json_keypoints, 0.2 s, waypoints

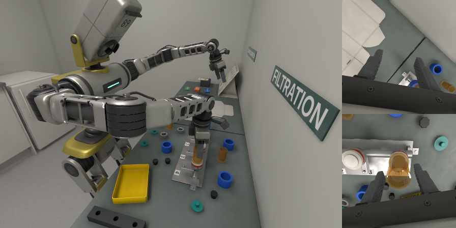R 485 -11 165, 1 0 -100, 27 -96 0, 55. L 525 499 329, 36 21 -91, 50 -87 0, 60. Base. Camera 534 -532 594, -27 84 -46, 95 31 1
{"right": {"points": [484.1, -11.7, 284.9, 474.5, 24.9, 165.0, 495.0, -47.3, 164.8]}, "left": {"points": [482.0, 473.4, 437.7, 545.2, 464.0, 328.5, 505.0, 533.6, 328.8]}, "base": [0.0, 0.0, 0.000]}

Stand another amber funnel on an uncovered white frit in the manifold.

{"right": {"points": [481.5, -15.6, 319.5, 472.2, 20.6, 199.4, 492.1, -51.8, 199.5]}, "left": {"points": [467.0, 466.5, 424.7, 521.8, 449.3, 311.9, 486.0, 521.2, 312.1]}}
